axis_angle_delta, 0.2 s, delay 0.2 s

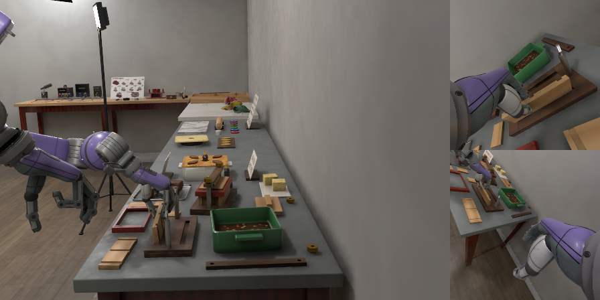R 468 -285 218, 0 0 -100, 85 52 0, 66, tips 15 6 124, 24 87 126, 6 88 125, -10 40 66. L 571 162 68, 9 6 -99, -100 -2 -9, 7, tips 15 -32 125, 23 -54 126, 6 -55 126, -10 -43 56. Base. Camera 764 -1039 490, -1 98 -20, 100 0 -3

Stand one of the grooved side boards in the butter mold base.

right position: 0.0 0.0 0.0; gripper: 6.7; index: 0.0 0.1 0.0; middle: 0.0 0.0 0.0; ring: 0.0 0.1 0.0
left position: 0.5 -0.7 -0.1; rotation: -0.17 0.98 0.00 4.7; gripper: 0.0; thumb: 0.3 -1.5 -0.4; index: -0.2 1.1 -0.4; middle: -0.1 0.5 -0.2; ring: 0.0 0.0 0.0
base: 0.0 0.0 0.0
